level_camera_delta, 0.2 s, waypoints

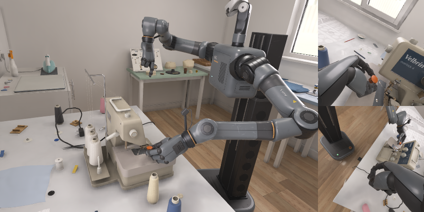R -59 239 1142, -28 83 49, 26 55 -79, 0, tips 35 77 95, 30 110 121, 6 40 65, -13 38 60. L -5 445 634, -69 53 49, 48 -18 86, 6, tips 16 -29 123, 25 -59 125, 6 -45 64, -14 -43 57. Base. Camera 1312, 2 38 92, 100 -6 0

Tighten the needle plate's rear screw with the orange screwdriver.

R500500500t500500500i500500500m500500500r500500500 L494500504500500501494t506476491i498523489m500500500r500500500 B500500500
